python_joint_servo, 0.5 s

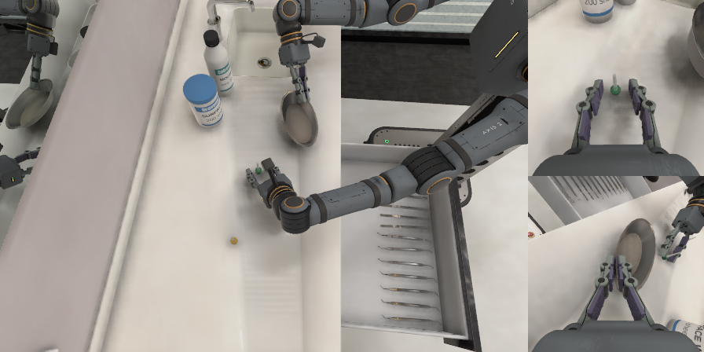R joints 67 -15 33 49 -102 57, 600 112 896, -28 76 -59, 62 61 49, 5. L joints 58 28 37 68 -86 102, 709 336 856, 44 -68 -59, -84 -55 0, 44. Torso joints 571. Camera 630 663 1653, 8 -36 -93, -99 -9 -5
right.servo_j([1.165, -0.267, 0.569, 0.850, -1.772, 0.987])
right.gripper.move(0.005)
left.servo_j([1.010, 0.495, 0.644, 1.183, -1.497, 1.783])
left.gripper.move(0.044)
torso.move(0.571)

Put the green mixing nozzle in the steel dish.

right.servo_j([1.163, -0.266, 0.571, 0.853, -1.772, 0.987])
right.gripper.move(0.000)
left.servo_j([1.010, 0.496, 0.644, 1.185, -1.500, 1.784])
left.gripper.move(0.013)
